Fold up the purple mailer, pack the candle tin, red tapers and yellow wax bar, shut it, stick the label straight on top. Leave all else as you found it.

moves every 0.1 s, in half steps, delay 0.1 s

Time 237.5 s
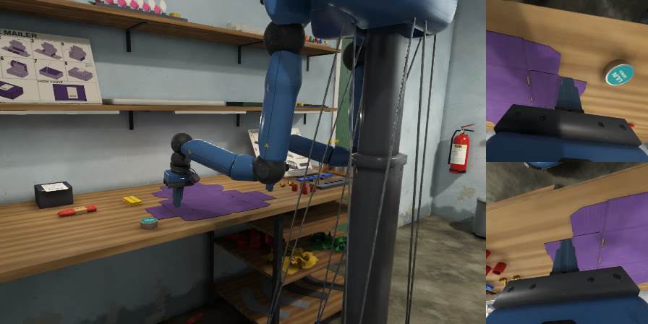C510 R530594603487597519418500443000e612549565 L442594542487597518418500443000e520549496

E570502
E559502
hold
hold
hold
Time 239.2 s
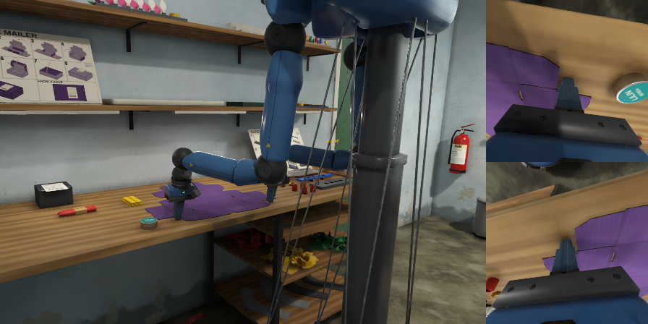C510 R531607603487597519418500443000e613549565 L443607543487597519418500443000e521549495

R497504495 L507506503
R492502491 L511504505
R488502489 L514502507
R486500490 L516500509
R488488493 L510490508
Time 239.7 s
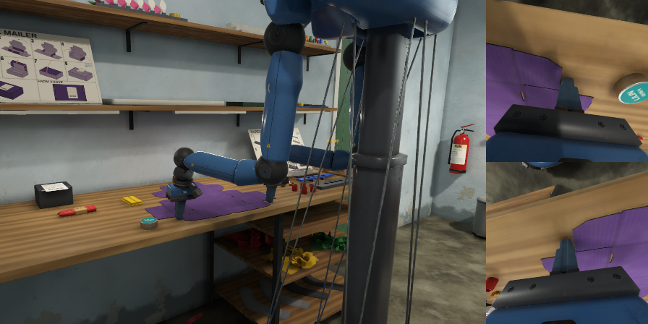C510 R530607602488597519418501443000e612549565 L445607544487597518418499443000e523550495

R492474496 L505476504
R486458493 L510460508
R482450488 L517452510
R474448484 L526450516
R474456484 L526458516
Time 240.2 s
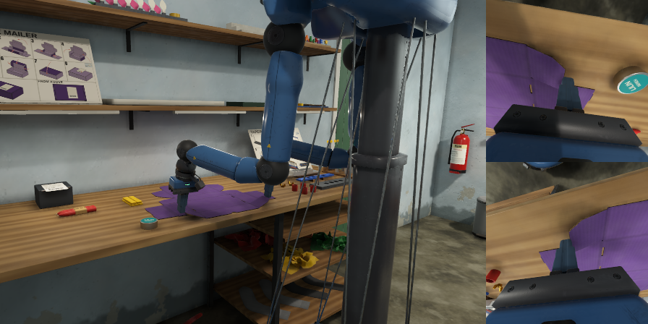C510 R527598600488597519418501443000e609550566 L447598545486597518418499443000e523550494

R499488503 L499490498
R530524523 L468526478
R535556522498502504500 L465556478504502495500
R519570514496502508500 L482568488507502493500
R498544501490500514500 L501544502509500489500
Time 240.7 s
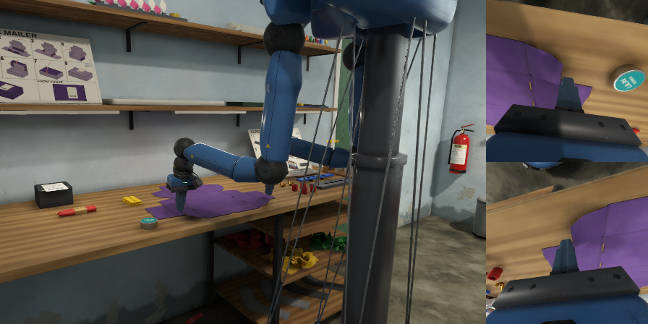C510 R530603602486597518417498444000e614549564 L444603543490597520417503444000e521549495

R484510494490500517500 L512508514512498482500
R487496495493500512500 L516482516519498475500
L517468515525500473500
R499498498 L520464515524498479500
L525464519519498489500
